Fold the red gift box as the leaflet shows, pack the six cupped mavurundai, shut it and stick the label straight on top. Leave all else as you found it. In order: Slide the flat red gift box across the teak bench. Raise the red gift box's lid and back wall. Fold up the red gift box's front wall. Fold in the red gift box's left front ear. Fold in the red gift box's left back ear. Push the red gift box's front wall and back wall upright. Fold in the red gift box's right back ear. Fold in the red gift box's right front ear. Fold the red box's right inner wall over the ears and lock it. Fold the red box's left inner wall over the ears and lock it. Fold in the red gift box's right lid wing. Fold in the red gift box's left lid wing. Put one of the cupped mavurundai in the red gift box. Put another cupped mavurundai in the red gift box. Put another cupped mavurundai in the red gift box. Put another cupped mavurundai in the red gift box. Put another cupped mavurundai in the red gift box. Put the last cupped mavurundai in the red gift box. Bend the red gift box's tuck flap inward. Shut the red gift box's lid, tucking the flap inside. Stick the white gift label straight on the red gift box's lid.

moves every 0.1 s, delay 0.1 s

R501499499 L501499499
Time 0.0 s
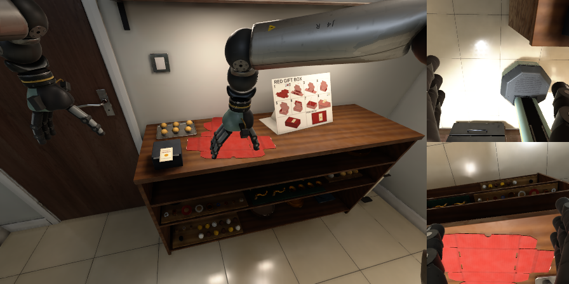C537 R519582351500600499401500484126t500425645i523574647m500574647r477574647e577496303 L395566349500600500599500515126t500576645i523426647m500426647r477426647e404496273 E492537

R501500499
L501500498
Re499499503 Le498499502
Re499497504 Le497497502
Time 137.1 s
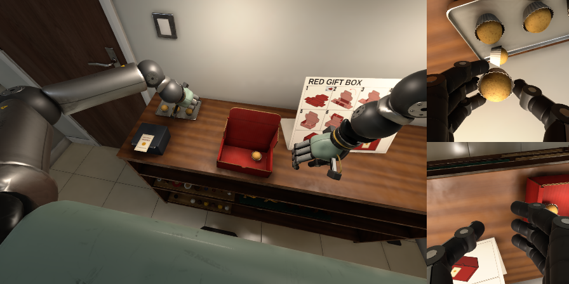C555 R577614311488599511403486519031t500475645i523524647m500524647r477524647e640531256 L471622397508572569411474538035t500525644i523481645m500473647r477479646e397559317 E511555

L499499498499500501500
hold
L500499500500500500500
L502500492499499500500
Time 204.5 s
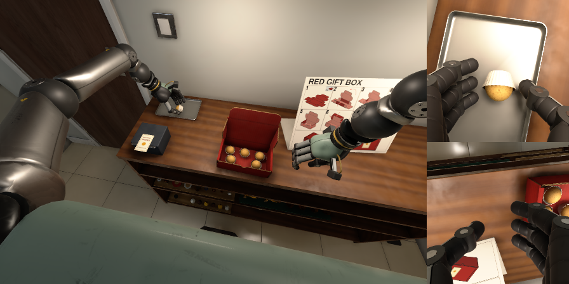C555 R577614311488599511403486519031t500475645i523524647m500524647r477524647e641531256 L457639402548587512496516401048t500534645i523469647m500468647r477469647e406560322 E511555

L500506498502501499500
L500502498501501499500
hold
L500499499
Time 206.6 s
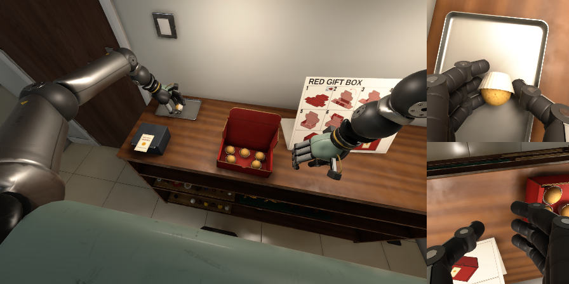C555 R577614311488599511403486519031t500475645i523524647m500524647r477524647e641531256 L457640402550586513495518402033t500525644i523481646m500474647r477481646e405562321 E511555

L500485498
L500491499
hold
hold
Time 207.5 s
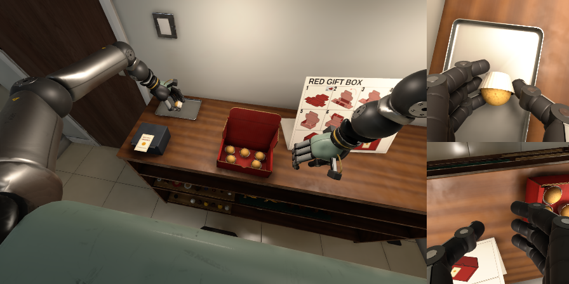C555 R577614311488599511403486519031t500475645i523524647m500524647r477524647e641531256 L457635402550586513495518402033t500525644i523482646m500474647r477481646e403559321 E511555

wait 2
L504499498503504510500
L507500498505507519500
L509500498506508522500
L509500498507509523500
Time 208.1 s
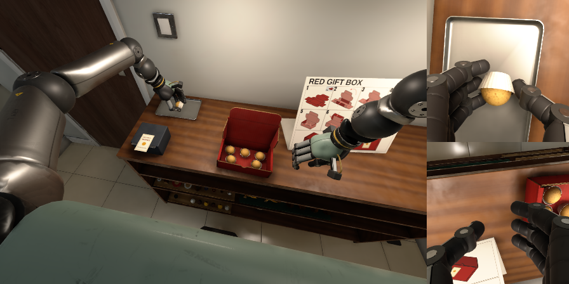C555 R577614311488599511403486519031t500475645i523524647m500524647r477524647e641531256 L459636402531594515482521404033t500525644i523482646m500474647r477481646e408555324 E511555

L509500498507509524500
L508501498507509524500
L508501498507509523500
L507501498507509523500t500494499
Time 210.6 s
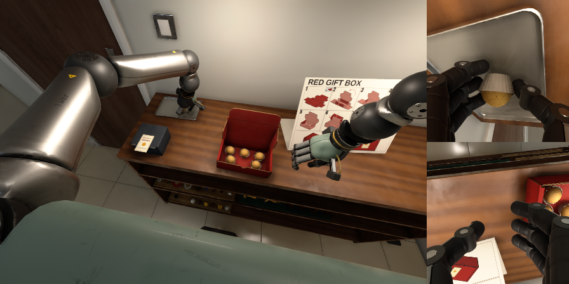C555 R577615311488599511403486519031t500475645i523524647m500524647r477524647e640531256 L464642401475591532447515417032t500525645i523481646m500475647r477480646e432550332 E511555

hold
hold
L500500499
hold
L499499499
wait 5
L499499498500500499500
L499500498501500498500
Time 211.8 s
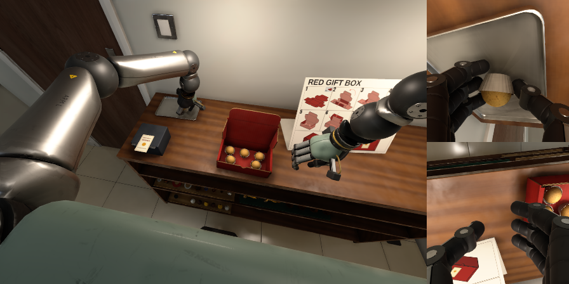C555 R577615311488599511403486519031t500475645i523524647m500524647r477524647e640531256 L464643401475591532447515417032t500525645i523481645m500475647r477480646e432550332 E511555

L499500499502500498500
L499500499
L500501499501501499500
hold
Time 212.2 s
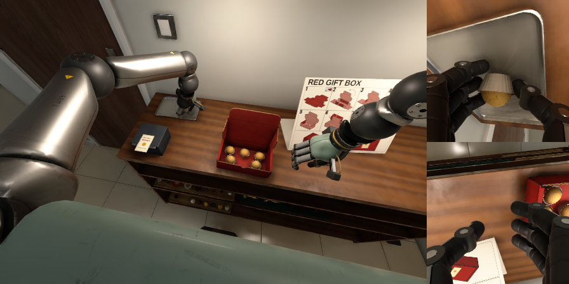C555 R577615311488599511403486519031t500475645i523524647m500524647r477524647e640531256 L464643401477591534447517417032t500525645i523481645m500475647r477480646e430550332 E511555

Lt500494498
L499501499t500493498i500501500m500509497
L499499499t500492498r500502499
hold
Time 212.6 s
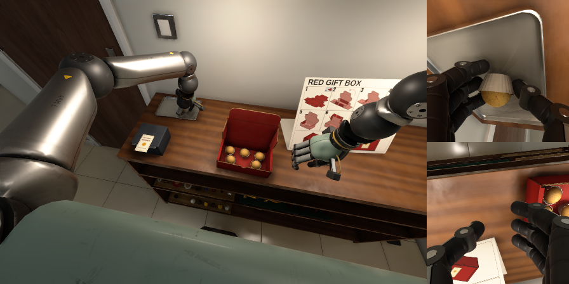C555 R577615311488599511403486519031t500475645i523524647m500524647r477524647e640531257 L464643401477591534446518418032t500525645i523482645m500475647r477480646e429550332 E511555

hold
Lr500502500
Lt500494498m500508498
L500500499t500497499m500503499r500501500
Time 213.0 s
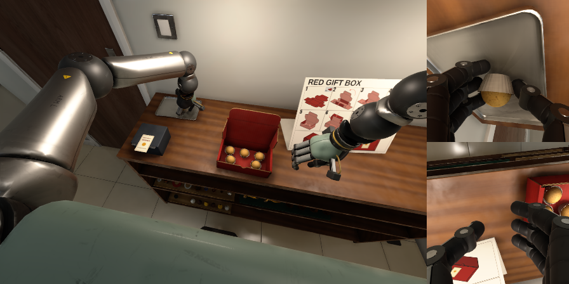C555 R577615311488599511403486519031t500475645i523524647m500524647r477524647e640531256 L464643401477591534446518418032t500524645i523482645m500475647r477480646e429550331 E511555

L500501499t500501500m500499500r500500499
L500501499499500500500i500499500r500499500
Lt500501500i500498500r500499500
L499501499499500501500t500502500m500499500r500499500
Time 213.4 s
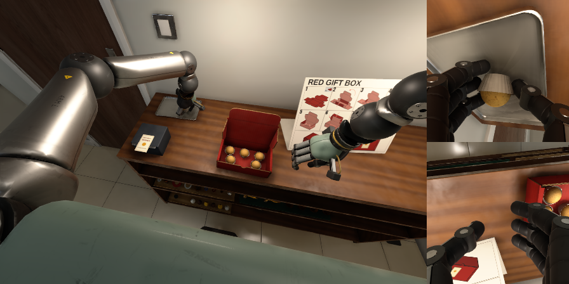C555 R577615311488599511403486519031t500475645i523524647m500524647r477524647e640531256 L464643402477591534446517417034t500525645i523482645m500473647r477479646e430551332 E511555

Lt500504500i500497500m500498500r500497500
Lt500508501i500492501m500494500r500492500
L499500498t500513500i500485501m500492499r500489500
L499500499497500500500t500514500i500486501m500495499
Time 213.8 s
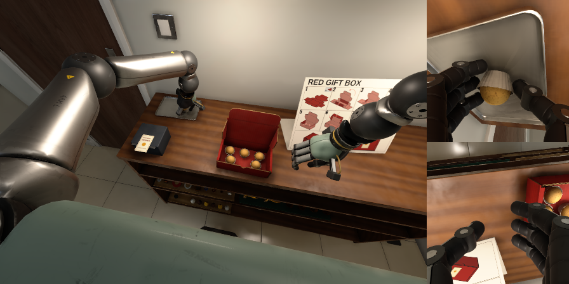C555 R577615311488599511403486519031t500475645i523524647m500524647r477524647e640531256 L464643402476591533446516417040t500527644i523477646m500470647r477475646e431551332 E511555

L499499500495500499500t500513500i500492500
L499499500494500499500t500510500m500501500
L499498499494500499500
L500498499496501499500t500499501r500499501
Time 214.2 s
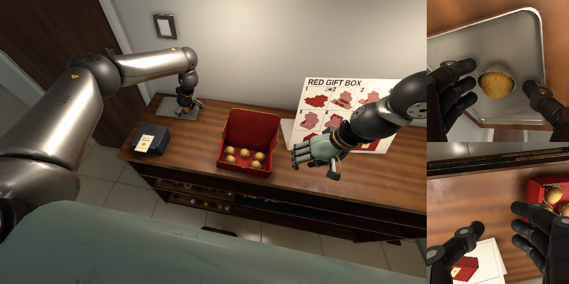C555 R577615311488599511403486519031t500475645i523524647m500524647r477524647e640531256 L464643401477594526446510416056t500540644i523467646m500466646r477468646e433550332 E511555

Lt500495500
Lt500494500
Lt500495500
hold
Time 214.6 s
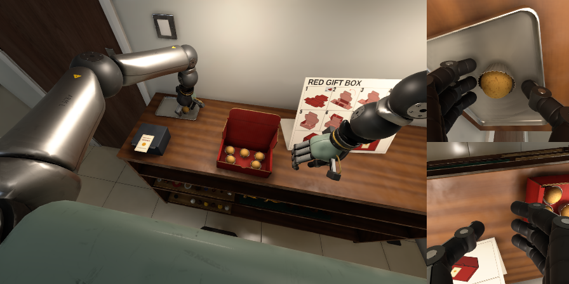C555 R577615311488599511403486519031t500475645i523524647m500524647r477524647e640531256 L464643401478595524445508417052t500537645i523467646m500467647r477467647e435550332 E511555

L500499498496506497500
L501498497492513494500i500500501
L501498498491517493500
L501498498490519493500
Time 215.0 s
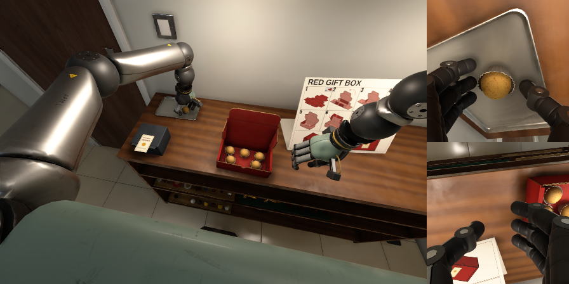C555 R577615311488599511403486519031t500475645i523524647m500524647r477524647e640531256 L465642401486597519436505423050t500535645i523467646m500467647r477467647e433550332 E511555

L500499499491520495500
L500499499492522496500
L500500499492523497500
L499500500493522498500
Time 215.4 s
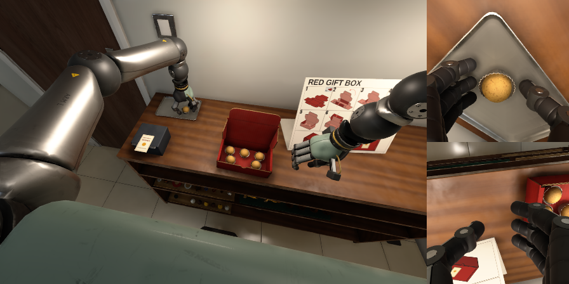C555 R577615311488599511403486519031t500475645i523524647m500524647r477524647e640531256 L466643401497600508415502447050t500535645i523467647m500467647r477467647e434550332 E511555

L499499499495514499500
L499498498498505499500
hold
hold
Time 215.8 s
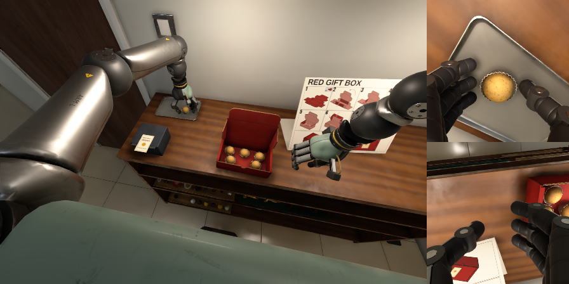C555 R577615311488599511403486519031t500475645i523524647m500524647r477524647e640531256 L465643401500600502407501462050t500535645i523467647m500467647r477467647e440550333 E511555

hold
hold
hold
L500500497
hold
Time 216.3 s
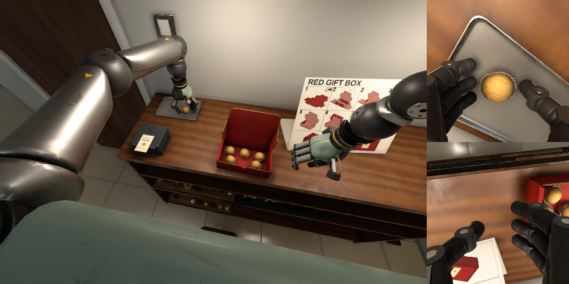C555 R577615311488599511403486519031t500475645i523524647m500524647r477524647e640531256 L465643401500600502408501462050t500535645i523467647m500467647r477467647e441550333 E511555

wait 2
Lt500498500i500503500m500503500r500503500
Lt500494500i500507500m500506500r500507500
Lt500491500i500510500m500509500r500510500
Lt500488500i500512500m500511500r500511500
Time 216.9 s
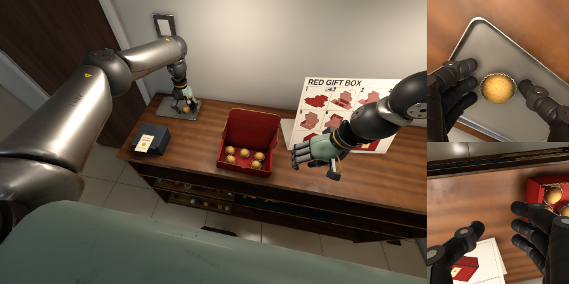C555 R577615311488599511403486519031t500475645i523524647m500524647r477524647e640531256 L466643401500600502408501462046t500533645i523469647m500469647r477469647e440550333 E511555

Lt500490500i500506500m500505500r500506500
Lt500501500i500505500m500499500r500506500
Lt500498499i500501499m500504499r500501499
Lt500496498i500502499m500507498r500501499
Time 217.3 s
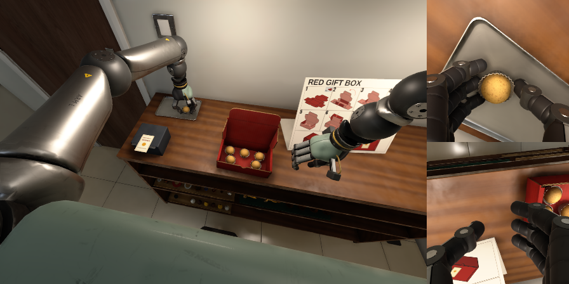C555 R577615311488599511403486519031t500475645i523524647m500524647r477524647e640531256 L466643401500600502408501462036t500526645i523479647m500472647r477478647e440550333 E511555

Lt500491497i500503498m500508498r500502498
L499499498i500502499r500502499
L499496498t500492498i500502499m500508498r500503499
L499489498r500502500
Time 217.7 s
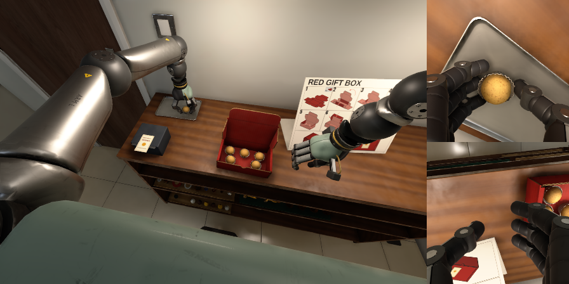C555 R577615311488599511403486519031t500475645i523524647m500524647r477524647e640531256 L466643401500600502408501462035t500526644i523481645m500473647r477480646e440550333 E511555

L499479498i500501500m500509498e500484501
L499469498e500475500
L499468498e502475499
L499482497
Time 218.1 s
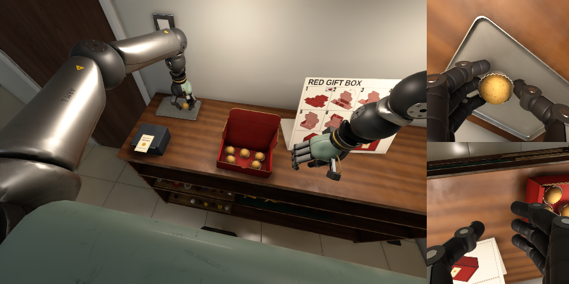C555 R577615311488599511403486519031t500475645i523524647m500524647r477524647e640531256 L466635401500600502408501462034t500525644i523482645m500473647r477480646e438543332 E511555

hold
hold
hold
hold
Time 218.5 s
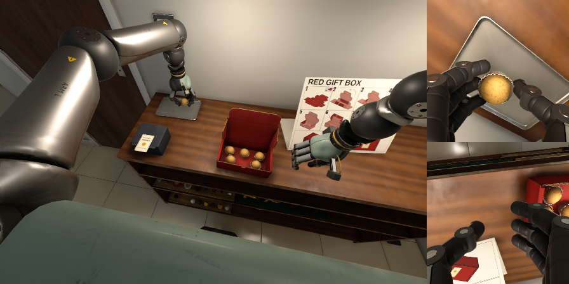C555 R577614311488599511403486519031t500475645i523524647m500524647r477524647e640531256 L466630401500600502408501462034t500525644i523482645m500473647r477480646e438539332 E511555

L505490478500505500500
L511480458499509500500
L512479448500511500500e465474490
L513487443499513500500e475470489
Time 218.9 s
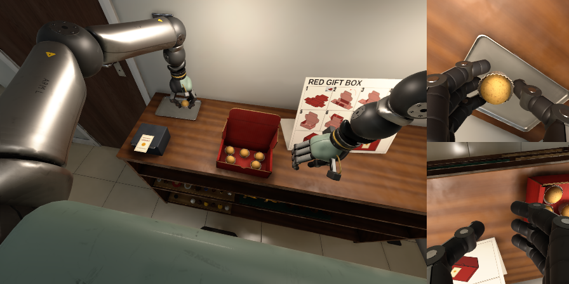C555 R577615311488599511403486519031t500475645i523524647m500524647r477524647e640531256 L469625389500600502405501470034t500525644i523482645m500473647r477480646e425532329 E511555

L514493439498515500500e479479490
L515495439498515500500e482489492
L514496439498515499500e485493493
L514495439498515499500i500501500m500509498r500503499
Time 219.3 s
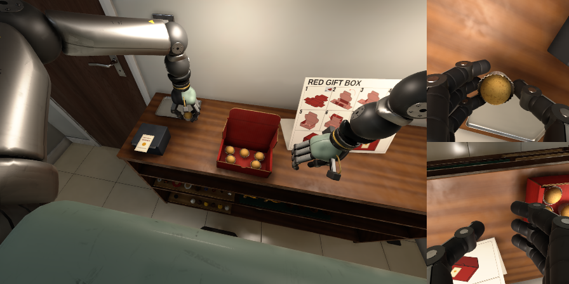C555 R577615311488599511403486519031t500475645i523524647m500524647r477524647e640531257 L475622367500600501401500489033t500525644i523482645m500474647r477481646e418526326 E511555

L515495441498515500500e496494497
L515495442498515500500e504485497
L521496446499513500500e514484500
L529496453499511500500e524491505
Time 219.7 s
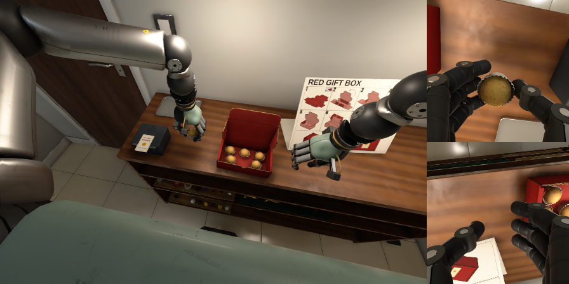C555 R577615311488599511403486519031t500475645i523524647m500524647r477524647e641531257 L482620342501600499401501512032t500524644i523483645m500474647r477482646e415521324 E511555

L542498466e538498511
L551500477499502500500e551500512
L558501484e558501510
L559502487e559503506
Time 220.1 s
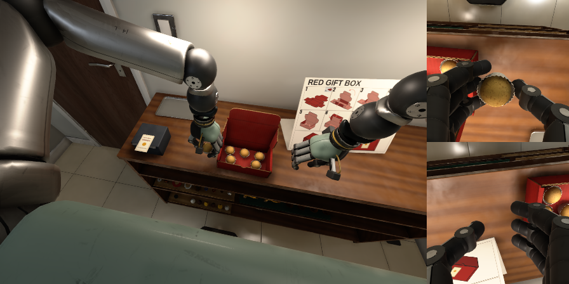C555 R577615312488599511403486519031t500475645i523524647m500524647r477524647e641531257 L499620326501600498402501522032t500524644i523483645m500474647r477482646e431518327 E511555

L558503496e557505502
L555506507e553508499
L543515510
L527524507
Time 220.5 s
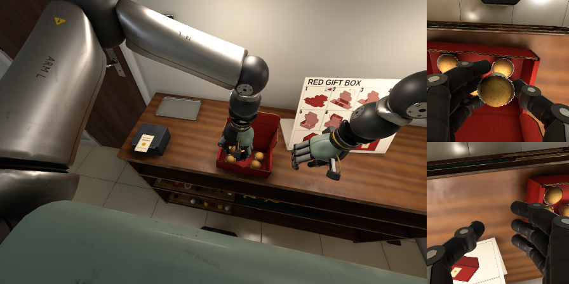C555 R577615311488599511403486519031t500475645i523524647m500524647r477524647e640531257 L524621325500600498402501522032t500524644i523483645m500474647r477482646e456520328 E511555

L512530502
L501533496
L496531495
L497526495
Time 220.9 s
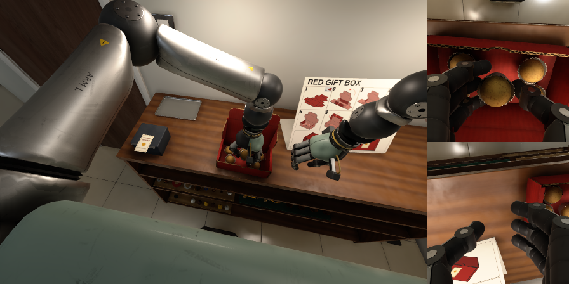C555 R576615311488599511403486519031t500475645i523524647m500524647r477524647e640531257 L532636326500600498402501522032t500524644i523483645m500474647r477482646e465532329 E511555

L498515498
L499506499
hold
hold
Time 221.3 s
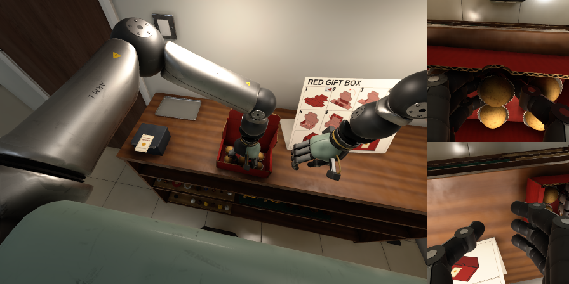C555 R577615311488599511403486519031t500475645i523524647m500524647r477524647e640531257 L531642325501600498402501522032t500524644i523483645m500474647r477482645e466534330 E511555

hold
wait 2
L499498500
hold
L498499500
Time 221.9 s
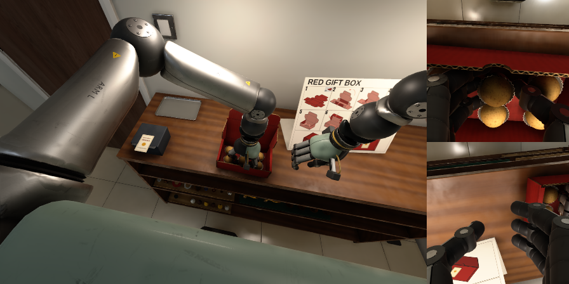C555 R577615311488599511403486519031t500475645i523524647m500524647r477524647e640531257 L532642326501600498402501522032t500524644i523483645m500474647r477482645e466534330 E511555

hold
hold
hold
L499501499t500496500m500506499r500501500
L499502499t500499500m500501500
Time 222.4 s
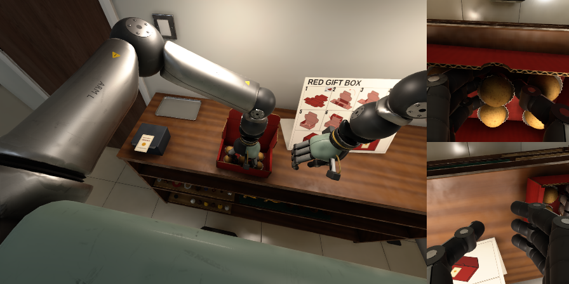C555 R577615311488599511403486519031t500475645i523524647m500524647r477524647e640531257 L531642326501600498402501522032t500524644i523483645m500474647r477482645e466534330 E511555

Lt500501500m500499500r500499500
L499500499i500499500
L499499499t500501500i500498500m500499500r500498500e502497499
L499497499t500501500m500499500
